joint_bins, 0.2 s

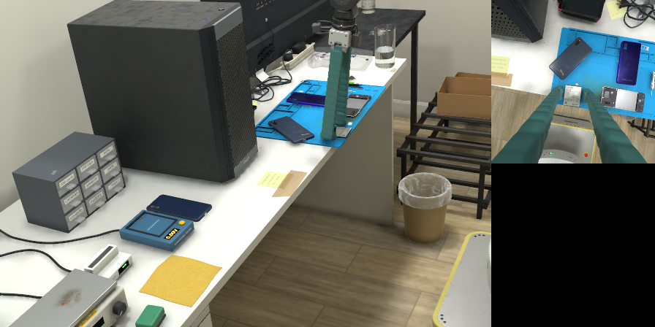R joints -5 5 118 0 50 1, 677 51 28, 14 1 -99, 7 -100 0, 74. Torso joints 97. Camera -45 1710 922, 47 -74 -48, -87 -48 -11

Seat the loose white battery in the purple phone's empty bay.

128 128 128 128 128 128 86 128
